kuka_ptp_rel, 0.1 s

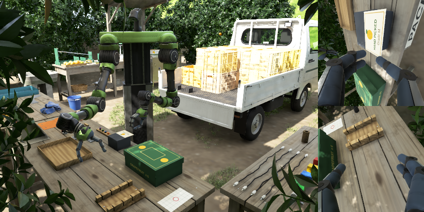R joints 26 36 62 65 -100 47, 730 -349 972, 60 31 -73, 27 -95 -18, 109, tips 0 -63 146, 12 62 147, -12 62 147. L joints -53 -14 130 -7 -104 -9, 335 -92 944, 48 -62 -62, -24 59 -77, 20, tips 0 19 145, 12 -18 146, -12 -18 146. Torso joints 656. Base. Camera 1903 -240 1590, -93 20 -30, 21 98 -1

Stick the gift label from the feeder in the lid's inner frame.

R: GRIP(109.2)
L: PTP_REL {A1 0.29, A2 -0.39, A3 -1.82, A4 0.19, A5 2.17, A6 -0.56}
L: GRIP(19.6)
